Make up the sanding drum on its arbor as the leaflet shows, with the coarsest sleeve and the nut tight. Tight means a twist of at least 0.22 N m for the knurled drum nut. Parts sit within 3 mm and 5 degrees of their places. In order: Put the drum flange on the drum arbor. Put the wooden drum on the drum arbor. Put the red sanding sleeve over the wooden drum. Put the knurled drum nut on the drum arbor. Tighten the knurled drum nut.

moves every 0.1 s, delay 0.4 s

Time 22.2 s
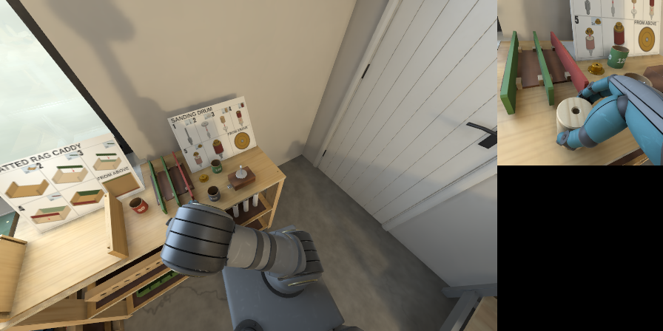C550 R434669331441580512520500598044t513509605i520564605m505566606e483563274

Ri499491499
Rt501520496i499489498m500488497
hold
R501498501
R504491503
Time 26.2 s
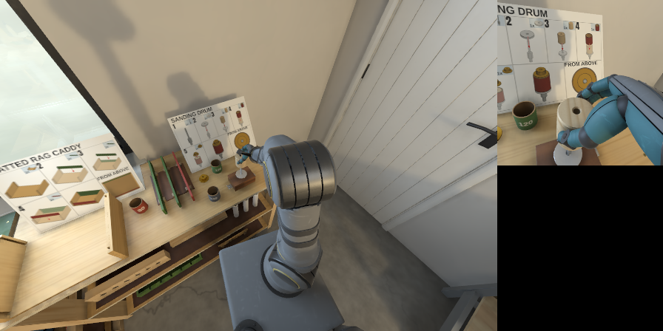C550 R492636380442581511518499598040t513510604i520563605m506564605e518547291

hold
hold
hold
R500500500
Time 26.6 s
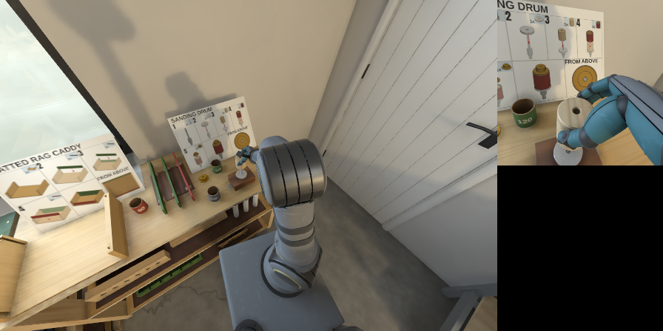C550 R492638380443582511518499598040t513510604i520563605m506564605e516548292

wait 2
R500507500
R500515500
R500525500
R500532501
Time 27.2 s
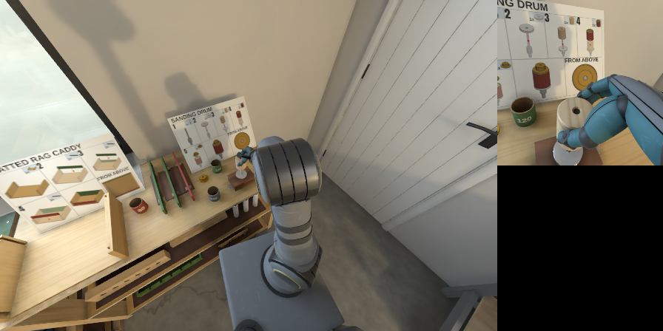C550 R492639380443582511518499598040t513510604i520563605m506564605e515548293

R500532500
R501529500
R501521500e480515513
R501514500
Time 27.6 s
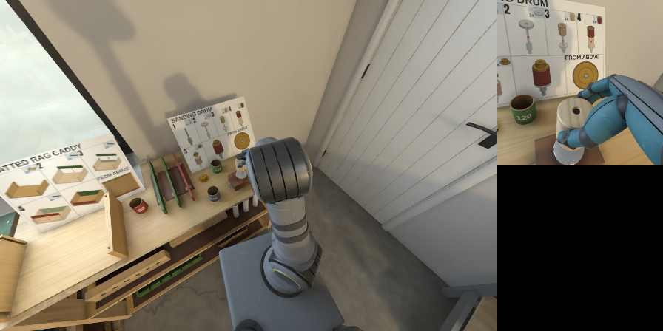C550 R491643380443581511518499598040t513510604i520563605m506564605e511550295

R500508500
hold
hold
hold
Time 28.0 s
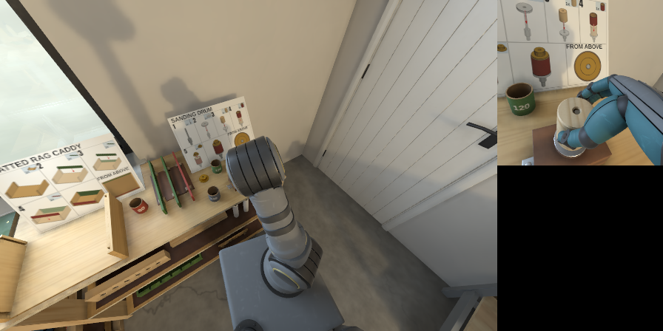C550 R492652380443582511518499598040t513510604i520563605m506564605e503555301

R500500501499498500500t500515498i499492499m499492498
Rt500505500i500497500m500497500
Rt500499500i500501500m500501500
R500500500500499500500t500499500i500501500
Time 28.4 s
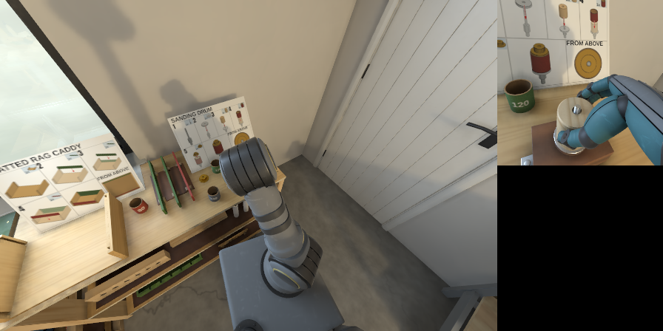C550 R492654380443581511518499598040t514510604i520563605m506564605e501556302

R500500500500499500500t500499500i500502500m500502500
Rt500498500i500502500m500502500
Rt500495500i500507500m500507500
Rt500491500i500512500m500511500
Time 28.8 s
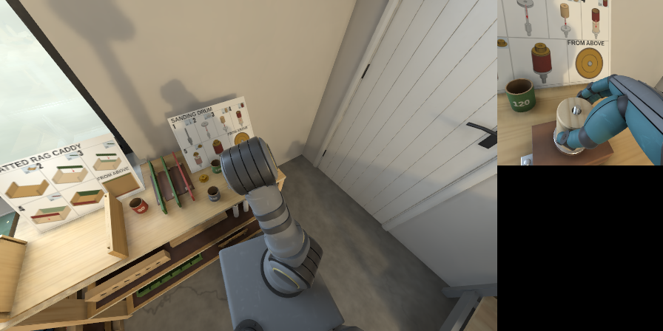C550 R491654380443582510516500599044t514508604i520564605m505566606e501556303

Rt499494500
hold
R501498501t499499500i500504500m500503500
R501491501t500496500i500505500m500505500
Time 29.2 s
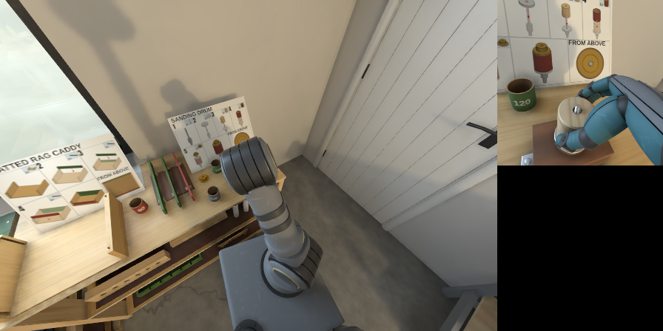C550 R491654380443582509515500599052t514505605i520569606m506571606e501556303

R498483500
R484477495500497501500
R467476489500494501500t500499500
R451480484500490502500
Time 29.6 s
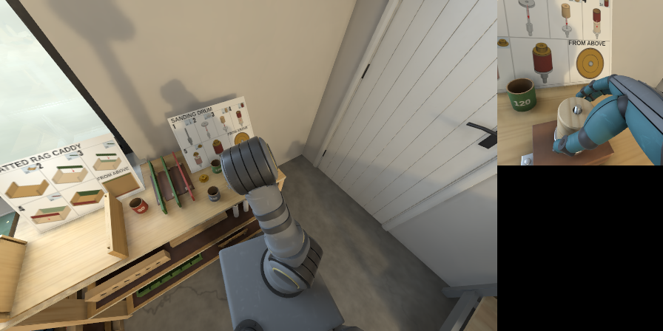C550 R491654380443582509515500599066t513500605i520579606m506579606e502556303

R441486481499488502500e501494483
R436491480499488502500
R434495479499487502500
R433498478499487503500
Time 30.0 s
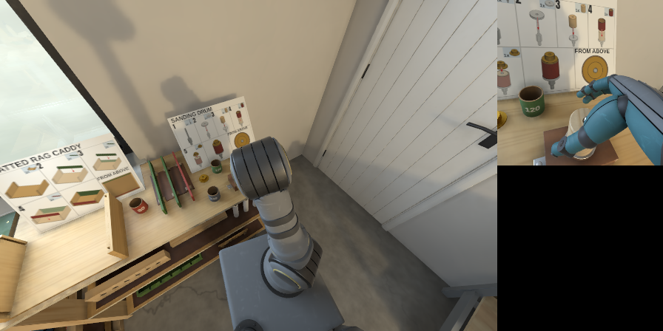C550 R486647378442581507512500599073t513496605i520582606m506582606e506552298

R433500478500487503500
R433502478500487503500e479509496
R432502478500487503500e477511497
R432503478499487503500e475513498
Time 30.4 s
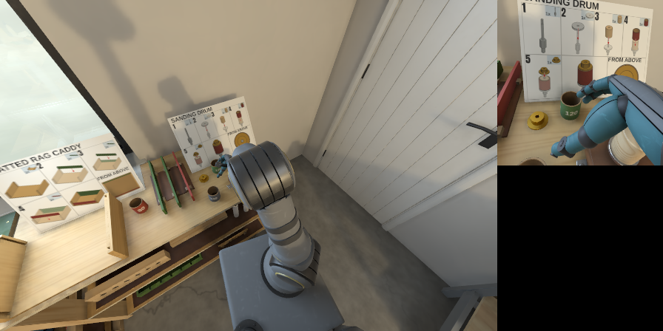C550 R466644371440580499499501600073t513496605i520582606m506582606e506551293

R433504479499488503500
R433505479499488503500
R433506478499487503500
R433507478499487503500
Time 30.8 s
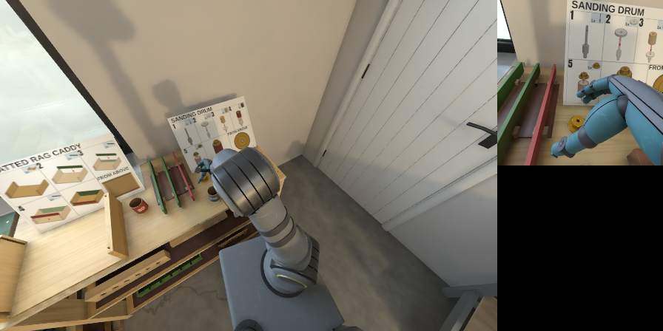C550 R447645365439579491486501599073t513496605i520582606m506582606e500553292

R434508479499487503500e474523504
R434509479500488503500
R434510479500488503500
R434512479500488503500
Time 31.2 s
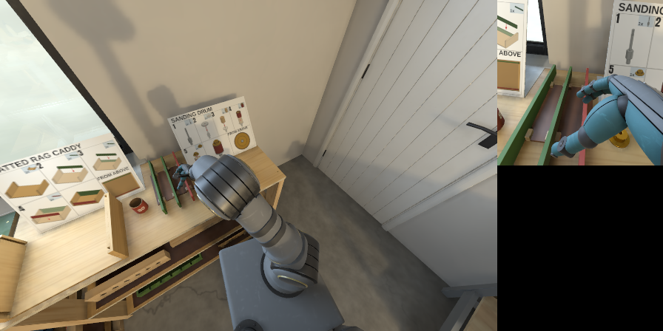C550 R426646358439577482473501596073t513496605i520582606m506582606e492558293

R435514480499488503500
R439517481499489503500e475539512
R446519484500490502500e477540510
R459519488500492502500e481536507
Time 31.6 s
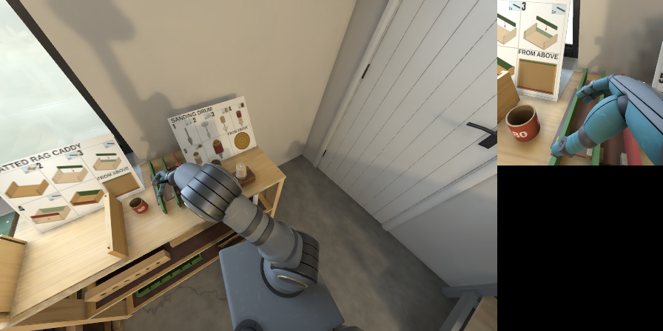C550 R402650350440575472458501591073t513496605i520582606m506582606e484565294

R474518493
R487512497
R494506499500499501500
hold
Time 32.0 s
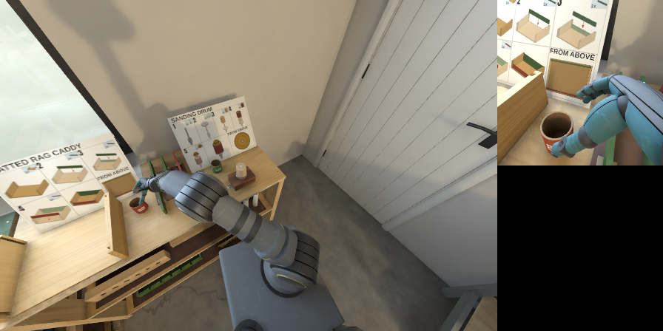C550 R383655343443574464447500585073t513496605i520582606m506582606e477577298

R500500501
hold
hold
hold
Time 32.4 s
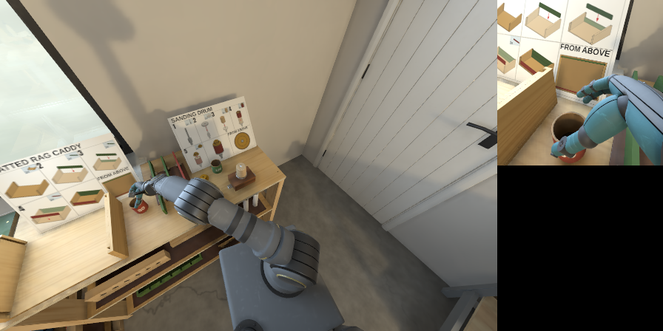C550 R378659342443573462445500583073t513496605i520582606m506582606e474584299

R500505500t500503500i500498500m500498500
R500512499t500503501i500499500m500499500
R499519498t500509501i499497501m500496500
R498522498t500504500i500497500m500496500
R498521498t500501499m500495499
R499518499t500500499m500495500
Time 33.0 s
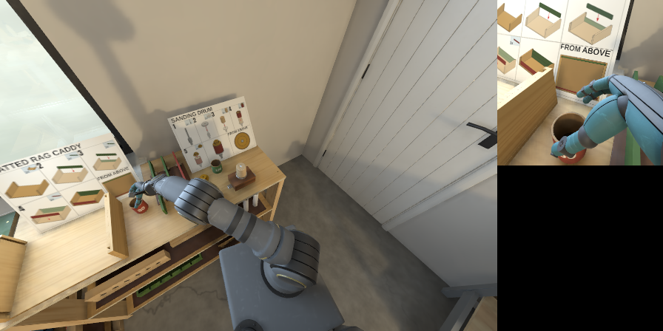C550 R378660342443573462444500583072t513497605i520581606m506582606e473584300

R500512500t500502499i500497499m500495500
R500506500t500504500i500497500m500495500
Rt500505500i500496500m500495500
Rt500506500i500495500m500495500
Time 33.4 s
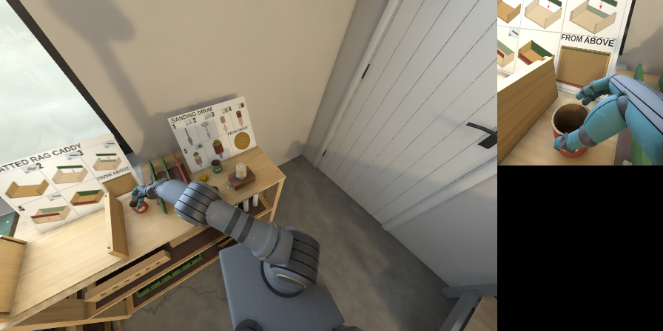C550 R377666341443573462444500583062t513503605i520577606m506577605e472589300

Rt499500500m500498500
Ri500495500m500501500
Rt500499500i500495500
Rt500502500i500499500m500499500
